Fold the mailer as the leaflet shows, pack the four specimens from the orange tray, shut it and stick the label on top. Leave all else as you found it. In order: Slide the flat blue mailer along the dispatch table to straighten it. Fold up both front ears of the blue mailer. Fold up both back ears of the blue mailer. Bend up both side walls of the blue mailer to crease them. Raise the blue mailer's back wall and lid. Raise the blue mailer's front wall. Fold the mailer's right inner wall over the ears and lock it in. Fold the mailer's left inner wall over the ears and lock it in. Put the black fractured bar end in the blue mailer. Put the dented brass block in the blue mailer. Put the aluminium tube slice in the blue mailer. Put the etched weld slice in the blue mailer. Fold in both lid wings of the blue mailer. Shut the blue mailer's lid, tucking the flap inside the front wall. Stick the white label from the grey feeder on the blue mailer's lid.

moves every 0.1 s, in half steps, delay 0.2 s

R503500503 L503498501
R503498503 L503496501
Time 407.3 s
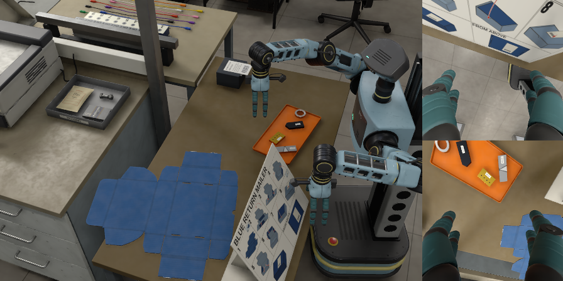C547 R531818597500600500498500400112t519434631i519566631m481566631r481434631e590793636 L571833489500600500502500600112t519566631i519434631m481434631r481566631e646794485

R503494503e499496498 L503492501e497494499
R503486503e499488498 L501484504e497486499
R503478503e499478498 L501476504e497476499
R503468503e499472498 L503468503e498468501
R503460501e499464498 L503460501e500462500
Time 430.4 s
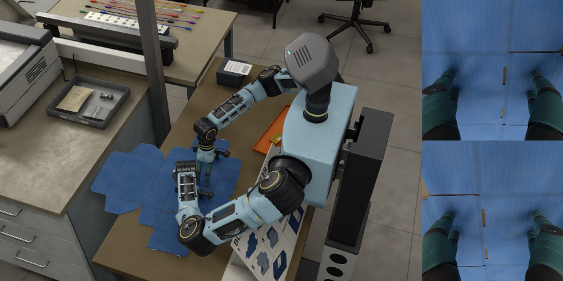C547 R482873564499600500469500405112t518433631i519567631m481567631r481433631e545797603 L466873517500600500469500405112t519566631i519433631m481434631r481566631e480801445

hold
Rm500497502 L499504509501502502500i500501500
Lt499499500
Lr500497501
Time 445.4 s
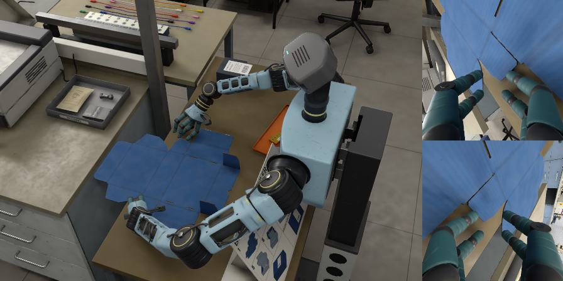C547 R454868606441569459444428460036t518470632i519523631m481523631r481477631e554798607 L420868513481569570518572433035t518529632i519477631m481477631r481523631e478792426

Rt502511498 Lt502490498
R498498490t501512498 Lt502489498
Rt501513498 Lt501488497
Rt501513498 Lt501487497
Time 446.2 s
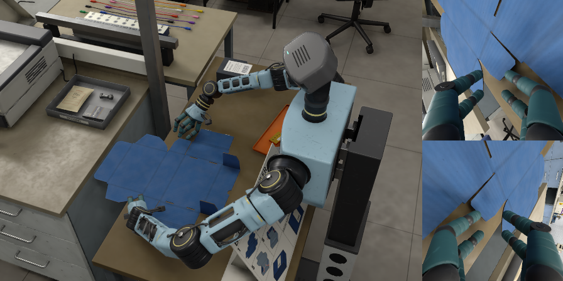C547 R455867606441569459444428459032t518475632i519523631m481523631r481477631e555798608 L420867512480569569517572433032t518526631i519477631m481477631r481523631e477791426

R491456471 L512458525t502487498
R488454464 L514454535
R487458462 L514458540
R494470490t500499501 L501470514t501497500
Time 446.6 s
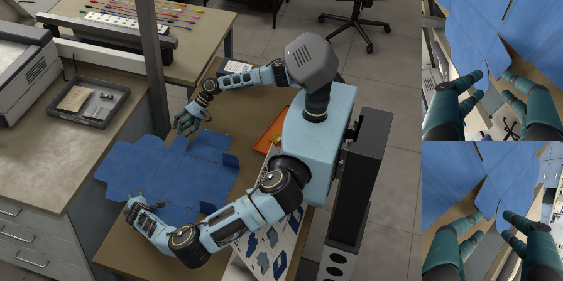C547 R454860603441569459444428459022t519485629i519523631m481523631r481477631e556794611 L422861515481569570517572433023t519516630i519477631m481477631r481523631e476787424

R507482517t499492502 L495480483t499503501e500486485
R515512533498500501500t499490502 L492512462t499509502
R515544537 L488544459t499509502
R508564525 L492564473t499507501
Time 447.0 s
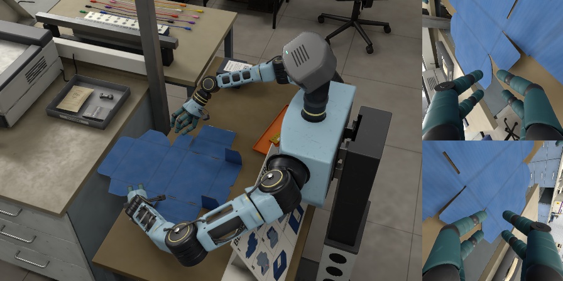C547 R454859605440568458444427461028t518479631i519523631m481523631r481477631e557793612 L420859514480568570518573434024t519518630i519477631m481477631r481523631e476785423

R502564510 L496564491
R496544489 L504544511
R493518472 L512520525
R492484464 L515484533
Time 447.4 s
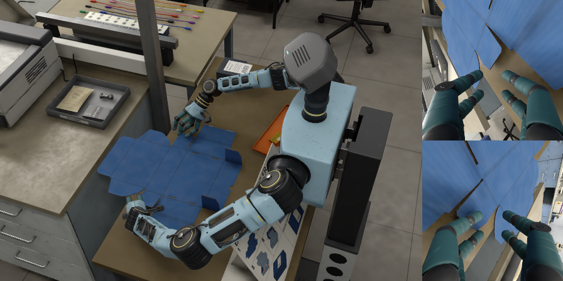C547 R453868606440568458444427461030t518477631i519523631m481523631r481477631e553798607 L419868513481568571518573434029t519523631i519477631m481477631r481523631e478793426

R492456462 L516454535
R489440461e510470524 L515438537e475452503
R486436454 L518438545
R482446445 L521448554
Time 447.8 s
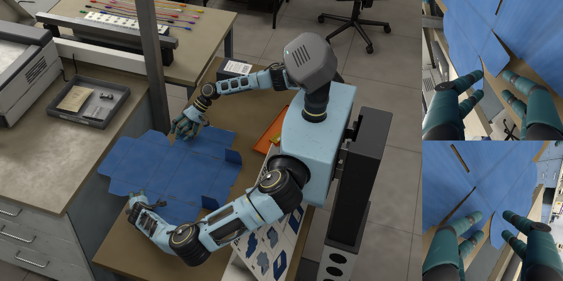C547 R451862600440568458444427461030t518477631i519523631m481523631r481477631e555796609 L422862519480568570518573434029t519523631i519477631m481477631r481523631e476789427

R481458436 L524460561
R479474431 L526474567
R477488425 L528488571
R477506425 L529504573e486492563
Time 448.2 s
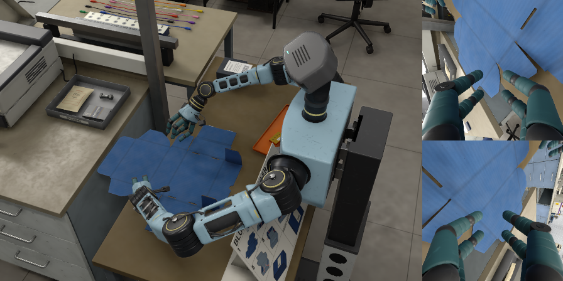C547 R448856591440568458444427461030t518477631i519523631m481523631r481477631e554793611 L425856528480568570518573434029t519523631i519477631m481477631r481523631e472782431

R478520429 L527520569e490502568
R479534435 L524534561
R482544445 L521546552
R488546458 L517546538
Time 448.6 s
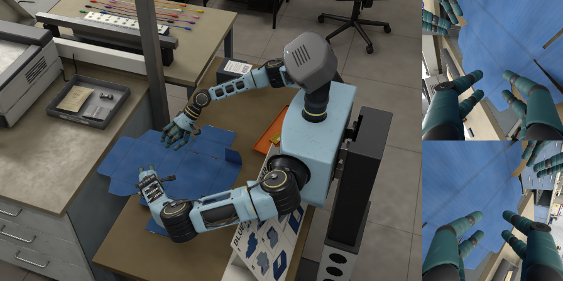C547 R444858579440568458444427461030t518477631i519523631m481523631r481477631e549794607 L429859540481568570518573434029t519523631i519477631m481477631r481523631e470782442

R493540471 L514540525
R498526484 L510526513
hold
R503504497
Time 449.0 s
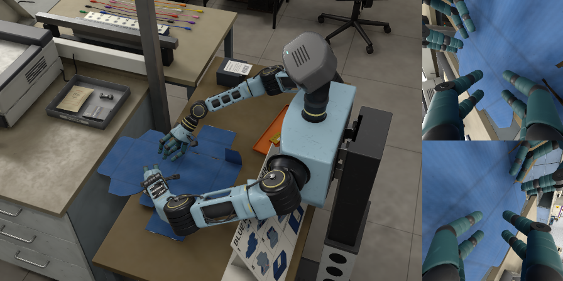C547 R442865573440568458444427461030t518477631i519523631m481523631r481477631e546798602 L431866545481568570518573434029t519523631i519477631m481477631r481523631e472788448

hold
hold
hold
hold
hold
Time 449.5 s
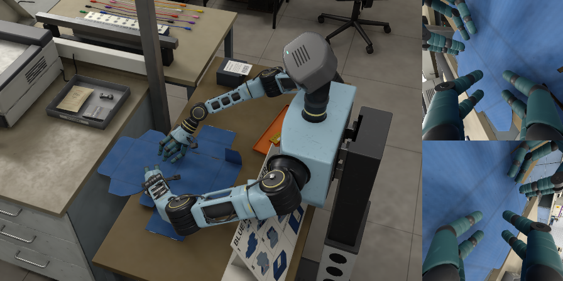C547 R442866573440568458444427461030t518477631i519523631m481523631r481477631e546799602 L431866546481568570518573434029t519523631i519477631m481477631r481523631e472788449

L503496497
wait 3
R516488535e511488517 L502488488
R532480569500502500500 L500480478500502500500
R543478597 L494476464
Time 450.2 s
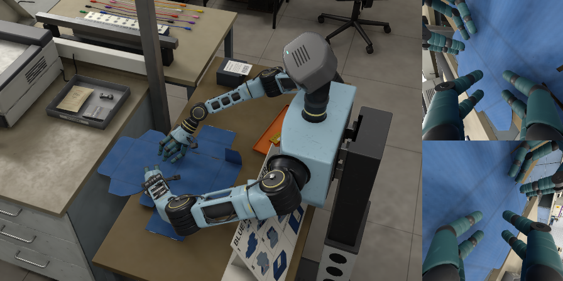C547 R442866573440568458444427461030t518477631i519523631m481523631r481477631e546798603 L431866545481568570518573434029t519523631i519477631m481477631r481523631e472788448

R546480606500502500500 L490478452
R548486610 L480484433
R547490613 L473490416
R544496612 L467494399
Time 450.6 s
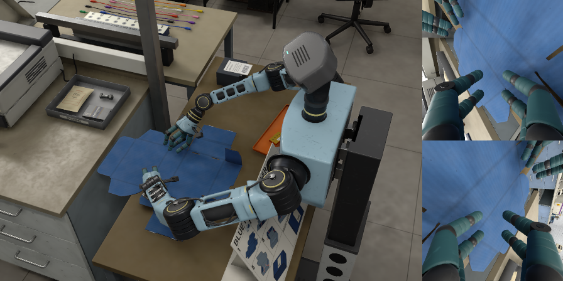C547 R449863589440568459444427462030t518477631i519523631m481523631r481477631e554796609 L429863539481568570517573434029t519523631i519477631m481477631r481523631e472786441

R542500608 L463500390e522514431
R536512591 L467512399
R528524571 L475524420
R517522543 L487524451
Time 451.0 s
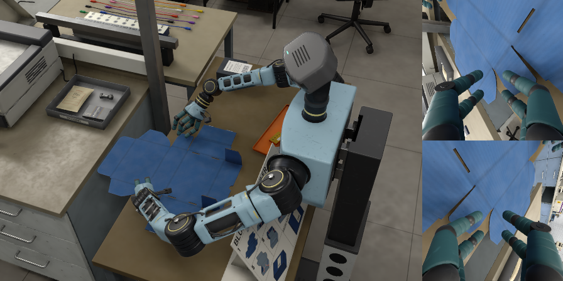C547 R456863608440568459444427462030t518477631i519523631m481523631r481477631e557796610 L423863523481568570518573434029t519523631i519477631m481477631r481523631e475788429

R510514520 L495514476
L499504492
hold
hold
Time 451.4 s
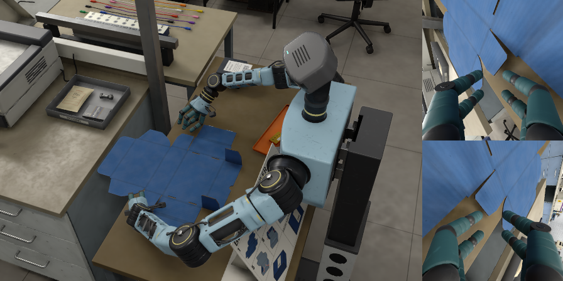C547 R459866616440568459444427462030t518477631i519523631m481523631r481477631e556797609 L421866515481568571517573434029t519523631i519477631m481477631r481523631e477791426

hold
hold
hold
L500498500
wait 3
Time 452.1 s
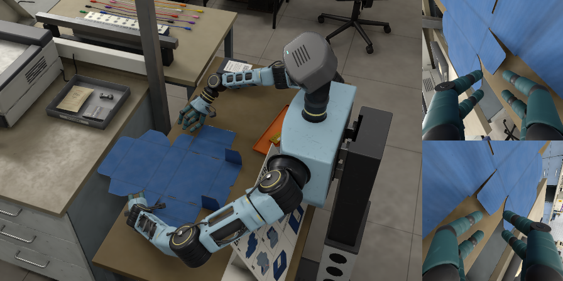C547 R459866616440568459444427462030t518477631i519523631m481523631r481477631e556797609 L420866515481568571517573434029t519523631i519477631m481477631r481523631e477791427

R497510497 L503508507500502500500
R493518492 L503514514
R491518488 L505514517
R493510488 L504508516500502500500
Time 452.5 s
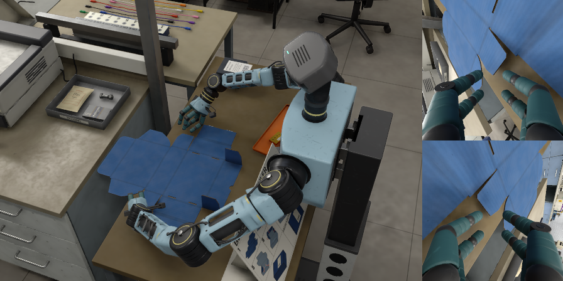C547 R458868615440568459444427462030t518477631i519523631m481523631r481477631e554798608 L420867516482568571517573434029t519523631i519477631m481477631r481523631e477792428

R497502486 L505502513
R499498486 L507498512
R499492487 L508492510
R501484491 L507486506
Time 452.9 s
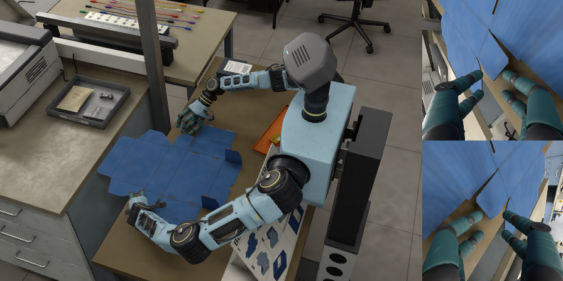C547 R457869613440568459444427462030t518477631i519523631m481523631r481477631e553798607 L421868518482568571517573434029t519523631i519477631m481477631r481523631e477793430

R499474492e507486512 L505478507
R497466488e511482517 L505474507
R497460482e512480519 L507468512
R496456478 L509462518
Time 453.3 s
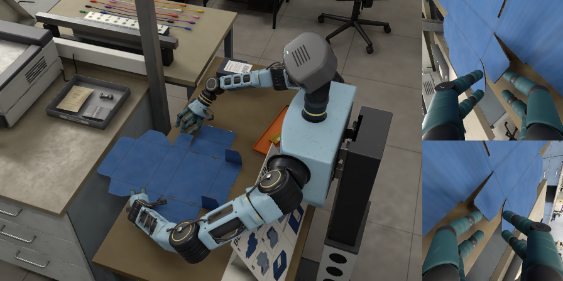C547 R456865612440568459443427461030t518477631i519523631m481523631r481477631e555797609 L422865520482568571516573434030t519523631i519477631m481477631r481523631e476792430

R495456470 L513458527
R492458462 L518458534
R488464453t501501500 L521462543e482468520
R484470444 L524468551e481468529
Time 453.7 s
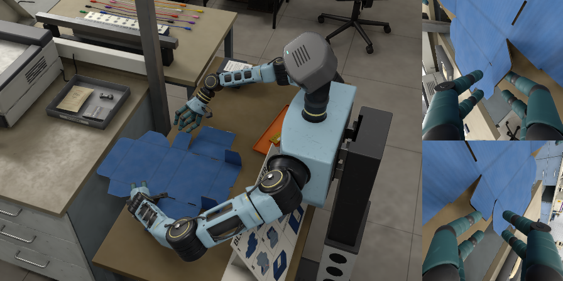C547 R455859608440569459443427461031t518476631i519523631m481523631r481477631e558793612 L423859524482568571516573434030t519524631i519477631m481477631r481523631e474787430

R480478437 L525476559
R477486432 L525486563t500499500
R477494430t500501500 L527494569
R477504430 L529502568
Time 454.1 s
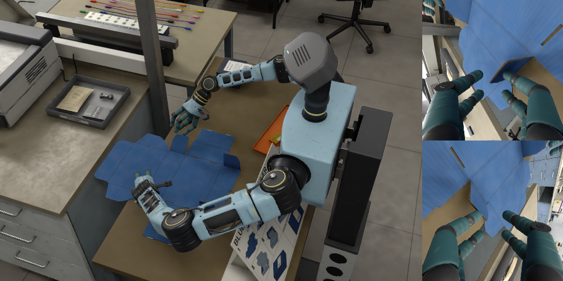C547 R451855597440568459443427461030t519477631i519523631m481523631r481477631e557792612 L428855535483568571516573434030t518523631i519477631m481477631r481523631e471782435

R477514432t500501500 L528516564
R479524435 L526526561
R481536441e467518472 L523538553
R485544450e469520469 L522544545
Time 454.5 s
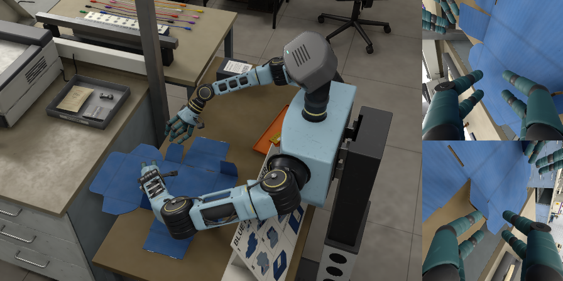C547 R447857587440568459443427461030t519477631i519523631m481523631r481477631e553794610 L431857545483568571516573434029t519523631i519477631m481477631r481523631e470783445

R491544465 L517542532
R495536476 L510536520
R499524486t499500500 L506522509
hold
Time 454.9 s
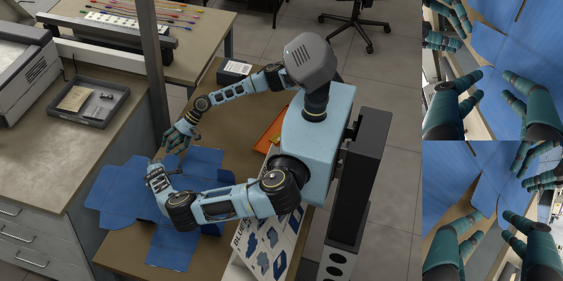C547 R444865580440568459444427462029t519478631i519523631m481523631r481477631e549797605 L434865552483568571517573434029t519523631i519477631m481477631r481523631e473788452

Rt499499500
Rt500499500
L504498499
hold
